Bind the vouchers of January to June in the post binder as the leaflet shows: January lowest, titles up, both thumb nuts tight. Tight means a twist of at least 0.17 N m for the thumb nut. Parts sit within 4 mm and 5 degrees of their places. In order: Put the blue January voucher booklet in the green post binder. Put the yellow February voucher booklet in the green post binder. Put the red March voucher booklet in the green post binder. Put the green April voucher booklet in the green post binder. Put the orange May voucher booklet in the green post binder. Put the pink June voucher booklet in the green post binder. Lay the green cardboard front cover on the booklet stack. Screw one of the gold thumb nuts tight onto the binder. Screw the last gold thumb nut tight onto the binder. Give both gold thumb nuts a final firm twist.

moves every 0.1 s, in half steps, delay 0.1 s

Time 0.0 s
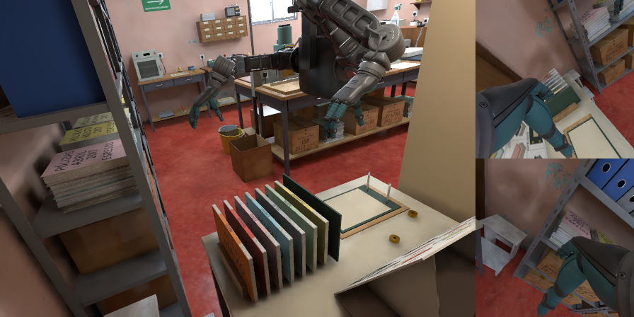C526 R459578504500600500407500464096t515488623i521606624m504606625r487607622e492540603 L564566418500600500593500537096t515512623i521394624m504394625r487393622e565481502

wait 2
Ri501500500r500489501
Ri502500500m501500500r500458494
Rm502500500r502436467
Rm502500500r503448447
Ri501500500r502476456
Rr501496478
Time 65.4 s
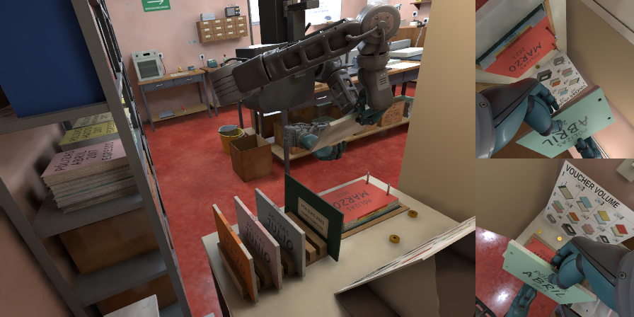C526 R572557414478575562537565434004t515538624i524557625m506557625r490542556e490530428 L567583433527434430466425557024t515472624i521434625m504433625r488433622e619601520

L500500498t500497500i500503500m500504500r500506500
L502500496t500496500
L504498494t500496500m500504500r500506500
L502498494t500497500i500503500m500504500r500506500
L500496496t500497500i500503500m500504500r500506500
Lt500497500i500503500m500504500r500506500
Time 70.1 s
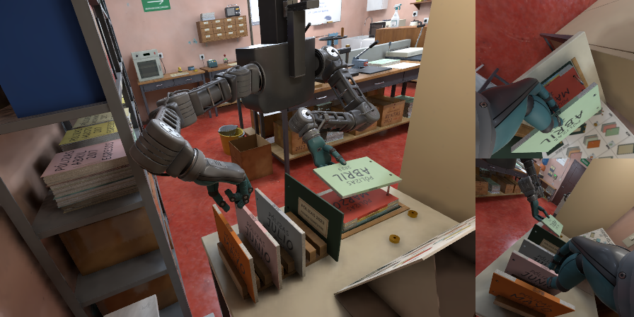C526 R481587369509599505592490538015t515532625i524562626m506561625r490540566e449548441 L572609436539504408496400494004t516466624i521447625m504449625r488450620e624599519

R492556496
R500542500500498500500
R500526500
R500512498
Lt502463482
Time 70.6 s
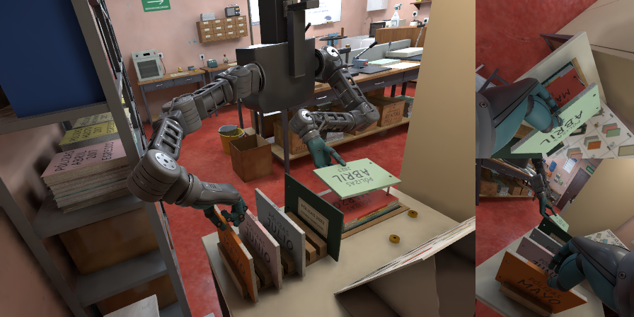C526 R480597369510599505591489541015t515532625i524562626m506561625r490540566e450551440 L572610436539504408496400494004t516466624i521447625m503449625r488451620e624599519

L500500500
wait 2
L500502500
L500504500
L500508500496498498500t501464482
L500512498494496496500
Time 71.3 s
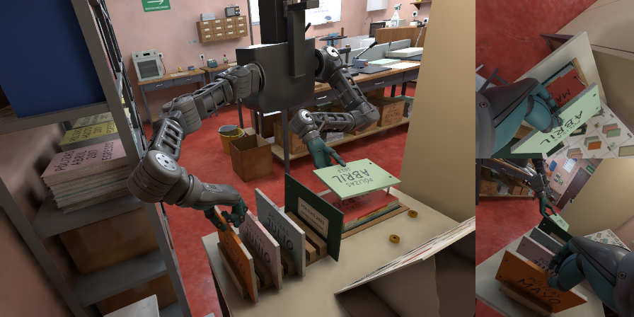C526 R480597369510599505591489541015t515532625i524562626m506561625r490540566e450551440 L572610436539504408496400494004t516467624i521447625m503449625r488451620e624599520

L498516498494496496500
L498518500496496496500
L498518500496496498500
L500516498494496500500
L500514498494498504500
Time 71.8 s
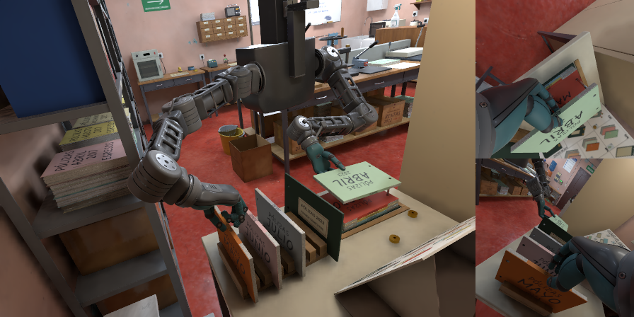C526 R480597369510599505591489541015t515532625i524562626m506561625r490540566e450551440 L572615436543499410493400498004t516467624i521447625m503449625r488450620e622600520

L500514500494498508500
L500514502494500510500
L500514500494500510500
L500512500494500512500
L500514500494500514500
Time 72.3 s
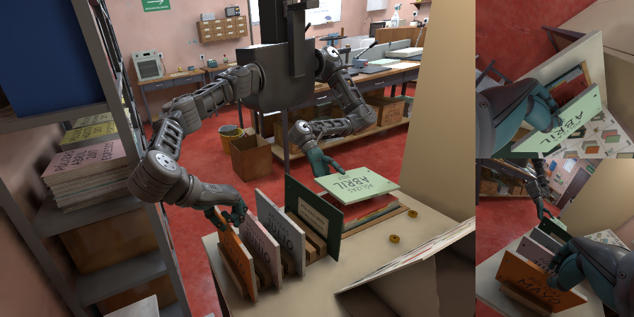C526 R480597369510599505591489541015t515532625i524562626m506561625r490540566e450551440 L572618436544498410500400503004t516467624i521447625m503449625r488450621e623603523

L500516500494500514500t501464482i499519491r501504498
L500516500496500514500
L500514498500500514500
L498514498502500514500
R500504500 L498512498510500512500
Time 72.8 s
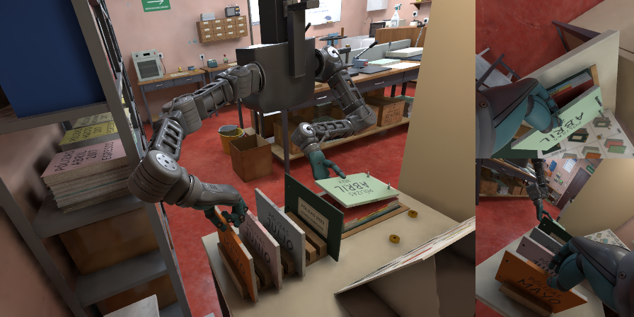C526 R480597369510599505591489541015t515532625i524562626m506561625r490540566e450551440 L573623435544501410513401505004t514467624i519448625m503448625r488448621e624605526

R500508500 L500508500516500508500
R500512500 L498502500524502506500
R500518500 L498502498528502506500
R500520500 L500502498530502506500
R498520500 L500502498530502506500
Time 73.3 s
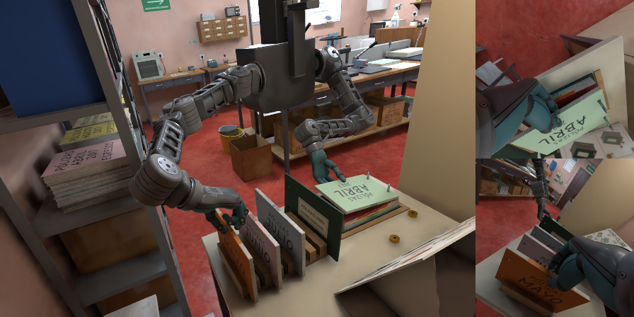C526 R480600369510599505591489541015t515532625i524562626m506561625r490540566e451552440 L573625435543521412520403486004t514467624i519448625m503448626r488447621e622604524

R498516500 L500504498528502506500m502512493r500508496e492484476
R500514500 L500504498526502504500e500474470
R500508500 L500506500520500502500e504474474
R498504500 L498506500514500502500
L498506500508500502500e502490492
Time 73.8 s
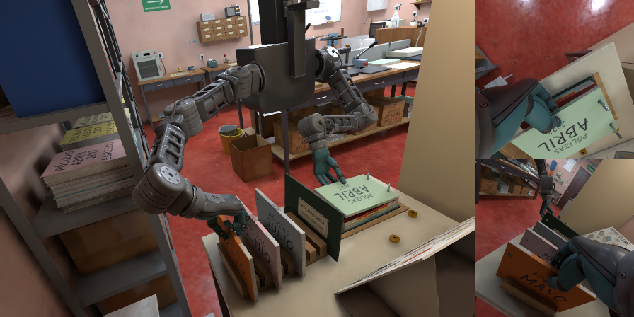C526 R480603369510599505591489541015t515532625i524562626m506561625r490540566e451553440 L573625435541540418522408467004t514466624i519447625m503448626r486446622e622599518

Lt503466484i500520490r502510495
hold
hold
hold
Li498519491
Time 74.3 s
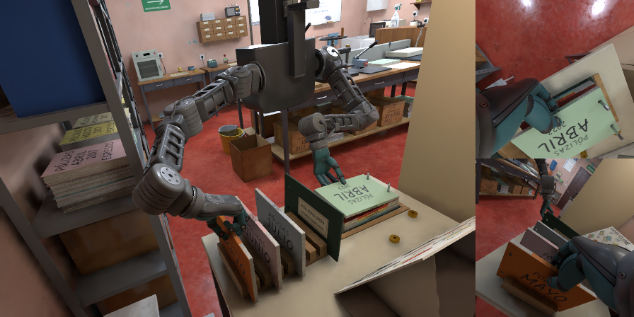C526 R480604369510599505591489541015t515532625i524562626m506561625r490540566e451553440 L573625435541542419523409465004t514466624i521447625m503448626r486446622e622598517

L500508502502500502500
R498500502
hold
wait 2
Rt500506500i500494500m500495500 L500506502502500502500t501482494i499509496m501506497r502506497e504496496
L500504500504500502500t501500500i500501500m500499500r500501500e508488492
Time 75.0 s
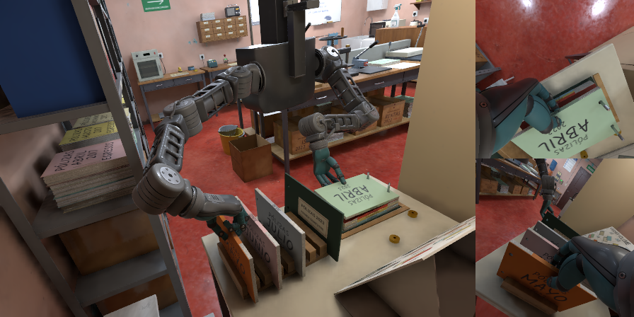C526 R480604369510599505591489541013t515532625i524561626m506561625r490540566e451553440 L573625435541542419523410464004t514466624i521447625m503448626r486446622e623597517

Rt500506500i500493500m500495500 L502500500506500504500t500502500i500498500m500498500r500498500e510484490
Rt500501500 L502496500508500506500t500503500i500496500m500495500r499496500e510482488
Rt501512496i498493498m500495498r500500499 L504492500510500506500t500508499i500489499m500487500r500486501
Rt502523491i497489495m499491495r500500497 L504488498512502506500t501518500i500482500m500475498r500482499e506482486
Rt504532485i496485493m499487493 L502490500512502506500t501513500i500483500m500474498r501484498e508478486
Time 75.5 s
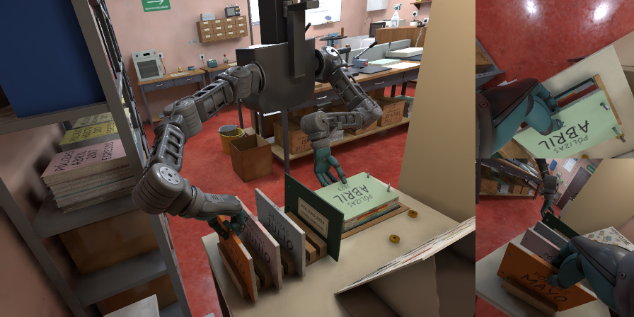C526 R480603369510599505591489541006t515536625i524556626m506557626r490540565e451553440 L573624435539549422526413458019t514473624i522440625m503439626r486436623e625593514

Rt504530486m499487493r500500497 L502492502512500506500t501505501i499488500m501482497r502490498e508480488
R500494500t504530486i497484493m499486493r500500497 L500498506512500504500i499495500m502487499e506484492
R500488500 L496502512508500504500e506488494
R500472500498502502500r500500497 L492500516502500502500i500499500m501497501r500501500e510490496
R500454500498502504500 L490496522498500498500m500507502r500502501e512492498
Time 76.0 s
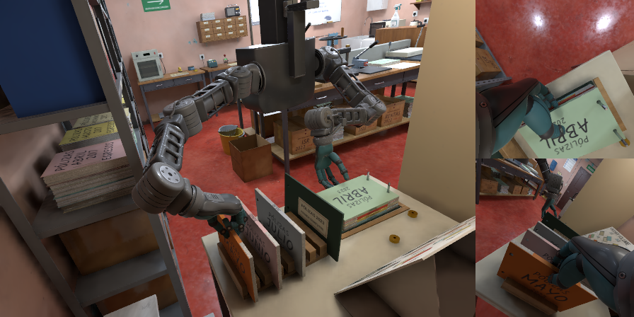C526 R480601369509599504591490541004t515537624i525556626m504556625r490540560e450552441 L572623438536557427530418451046t515481625i521425625m505416623r488423621e627589512

R500428500496500510500r500501497 L488488530494500496500m499509502e510496502
R502406498494498512500 L484480534490500496500m499508501
R502392500494500512500 L484478532486500492500
R502388502496502510500r500501498e504462496 L486476528482500488500e500500500
R510392504498504508500e508462494 L488476520476500486500e500492494
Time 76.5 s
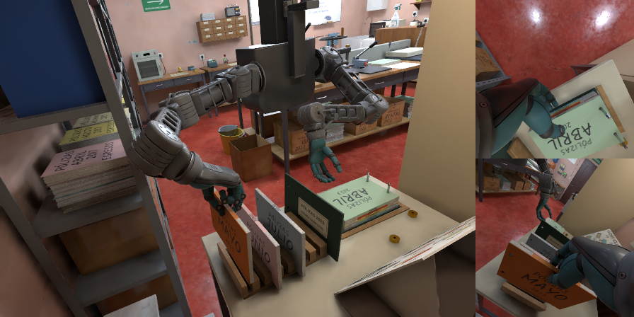C526 R480580369501600501591499541004t515537624i525555626m504556625r490541557e449545441 L569618445539549422526413458041t515481625i521425625m504425625r488425622e628589512

R524404510502510506500 L488476512472500484500
R550432522506522510500 L490476506470502480500
R574458534510532516500 L490476504470502480500
R592478544510540522500 L490476504468502480500e488498494
R604488548512546524500 L490476504468502480500e484512502
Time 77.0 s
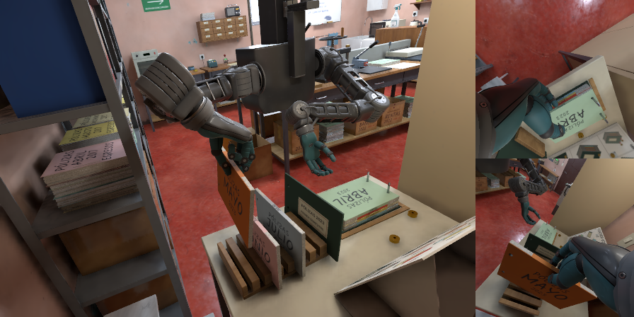C526 R494561376488599507598510520004t515537624i525555626m504556625r490542556e448541442 L566610447543517412508401485041t515481625i521425625m504425625r488425622e627586510

R608494550512548524500 L492478504470502480500e484518506
R610494550512548524500 L492476504470502480500e486516504
R610494550512550524500 L492476504468502480500e486516504
R608492550512550522500i495484493r500501500 L490476502468502480500e486516506
R606492550512550522500 L492478502468502480500e488512506
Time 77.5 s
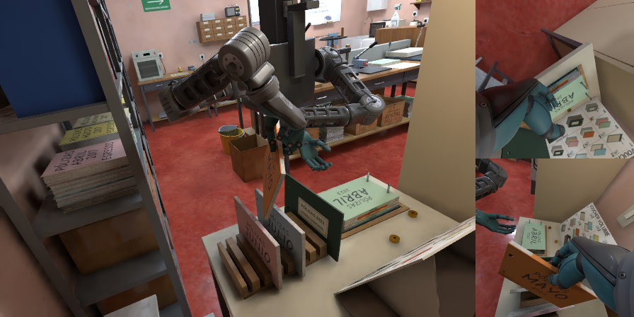C526 R520560388474594524594530483004t515537624i525555626m504556625r490542556e454539438 L564603447542487410491401510041t515481625i521425625m504425625r488425622e623590511

R606494550514550524500 L492478502468502480500e490512506
R608494548514548524500 L494478500468502480500e492512506
R608494548512548524500 L494476500470502482500e492512506
R606494548512548524500 L494476500470502482500e494512506
R604494550512548524500 L494476496472502482500e494512508
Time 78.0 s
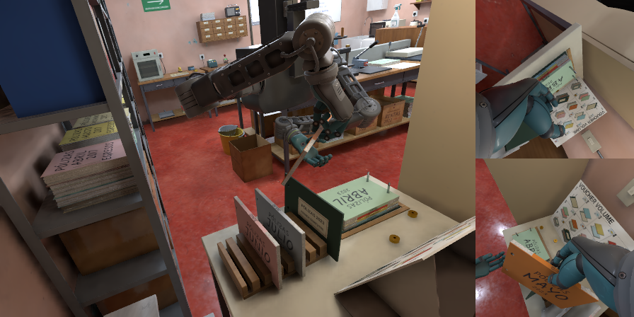C526 R547558402471584546570552451004t515537624i523556626m504556625r490543556e472534431 L562596448535456418475411537041t515481625i521425625m504425625r488425622e621593513

R598494548512546524500 L500472488478502486500e498512508
R588494542510542522500 L506470478484500490500e502510510
R568496530508532516500 L510470470492500494500e502512510
R544496520504522510500 L512472466e502512512
R520500510t503530486 L510478472e502512512
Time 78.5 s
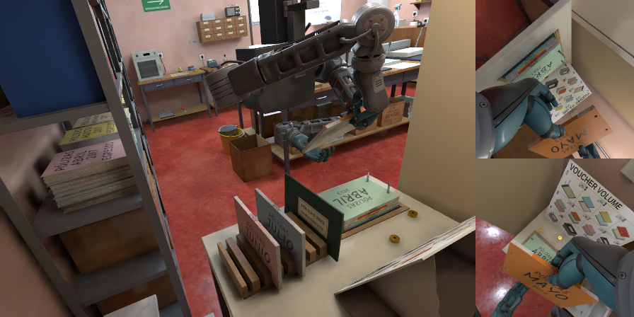C526 R570556413476573563539567437004t515537624i523556626m504556625r490543556e491530428 L562588443529441425467420550041t515481625i521425625m504425625r488425622e621596515

L508486482e500510510
R500500500502500500500 L504494492
hold
hold
hold
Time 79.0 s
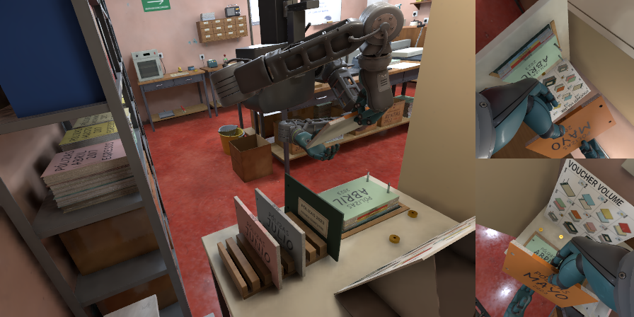C526 R571556414477573565536568437004t514537624i523556626m504556625r490543556e492530428 L564585440529441425467420550041t515481625i521425625m504425625r488425622e620597516

L506486482498500502500t500495500i500504500m500505500r500506500e496506504
L510474466498500504500e492510506
L510472466498500504500t500495500i500505500m500505500r500506500e492506502
L506478478t500495499i500504500m500505500r500506500
L502488488500502502500t500495499i500504500m500505500r500506500
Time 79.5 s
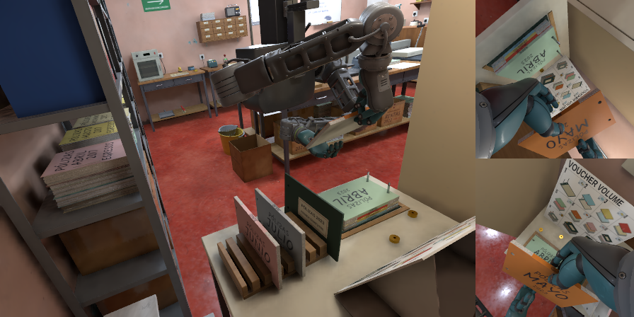C526 R571556414477573565537568437004t514537624i523556626m504556625r490543556e492530428 L565581434531440426469420551031t515476625i521430625m504431625r488431622e619598517

L500492496t500495500i500504500m500505500r500506500
Li500504500m500505500r500506500
L500500500t500497500i500504500m500505500r500506500
Lt500496500i500505500m500505500r500506500
Rt502530486i497483492 Lt500495500i500505500m500505500r500506499
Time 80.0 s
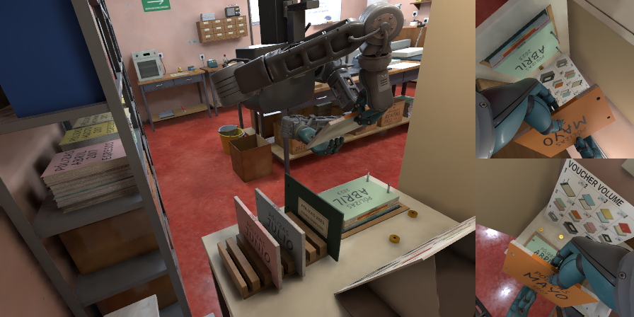C526 R571556414477573565537568437004t514537624i523556626m504556625r490543556e492530428 L566579433530441425470420551018t515470624i521436625m504438625r488441622e619598516

Li500505500m500505500r500506499
Lt500495500i500505500m500505500r500506500
Lt500500499i500505500m500505500r500501500
Li500505500m500505500r500500499
Li500505500m500501500
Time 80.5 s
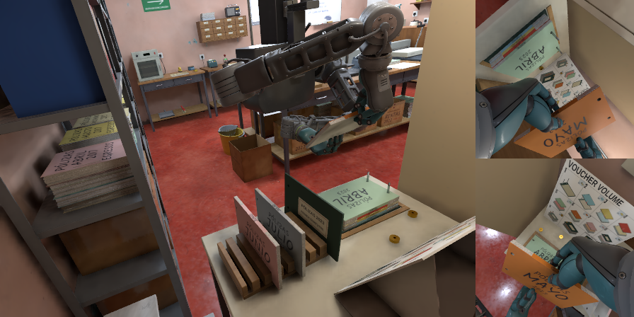C526 R571556414477573565536568437004t514537624i524556625m504555625r490543556e492530428 L566580433530441425470420551009t515468625i521443625m504445626r487445623e619598516

Lt500499500i500505500
Lt501491498i500503498m500503498r500501500
Lt502477492i499510494m501508496r500503499
Rt501523491i497487495m501489495 Lt504465484i499517490m501511494r501505498
Rt500508498i499496499m501497499 Lt505464483i499519491m501512494r501506498
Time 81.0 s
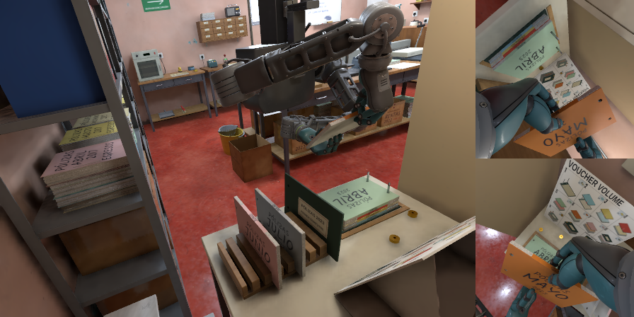C526 R571557414476572565536568437004t514537624i524555625m504555625r490543556e492530428 L566579433530441425470420551005t515467624i520447625m504446625r487445622e619598516

Rt500499500i500501500m500501500 L500500500i500519491
Rt499497500i500503500m499504500 Li501520490m500512494
Rt499496499i500504499m499506500 Lt503467484i500522489
R500500500t499496499i500504499m501506500r500498504
Rt500498500m502503501r500497506
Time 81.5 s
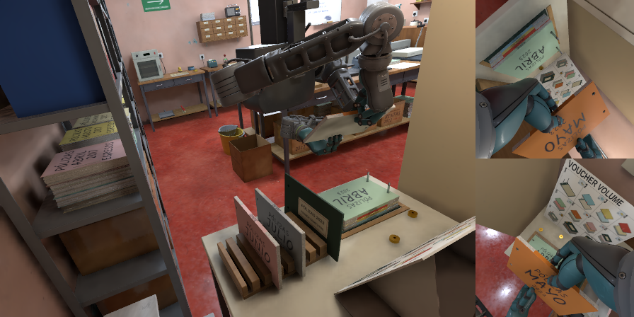C526 R571556414477572565536568437013t514533624i524561626m503560625r490543556e492530428 L566580433530441425470420551003t517465624i521446625m503448625r488449621e619598516

Rt501499500i499501499m502501500r500497507
Rr500499506
R500498498t501501500m501500500
R500496496i500498500r500501503
R504488490 Lt500467483
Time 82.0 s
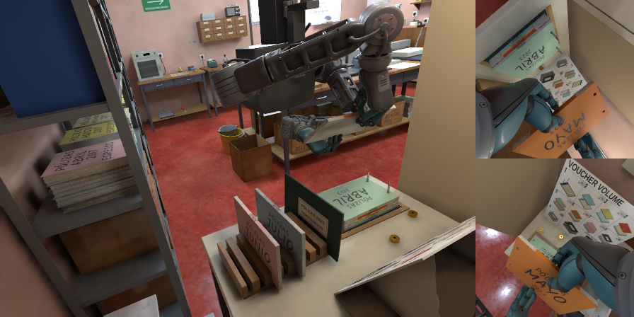C526 R571556414477572565536568437017t515531624i523564625m506562625r490540565e492530428 L565580433530441425470420551003t517465624i522446625m503448625r488449621e619598516

R504482482r500500501 L500502502
R498480474498496496500i500497500 L498506506
R484484468496488492500 L496512512502500502500
R458500464492474484500e460502500 L496520516508500504500
R432518462488462478500i500501500e424516502 L500526516516498506500
